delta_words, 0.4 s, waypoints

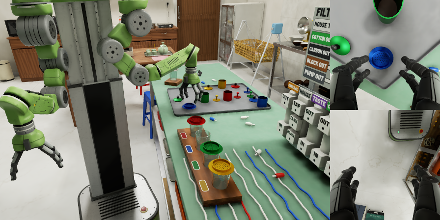R -468 521 681, 0 100 0, 92 0 39, 126, tips 18 -74 147, 18 74 147, -18 74 147, -18 -74 147. L 125 513 1246, 1 100 -1, 71 -1 -71, 73, tips 19 44 146, 18 -44 147, -18 -44 146, -18 44 146. Base. Camera 579, -2 42 91, 100 4 0

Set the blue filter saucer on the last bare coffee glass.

R right 0 L left 10 down 6 away 8 ccw 2 tipleft 1 open 1t500500500i500499500m500500500r500500500
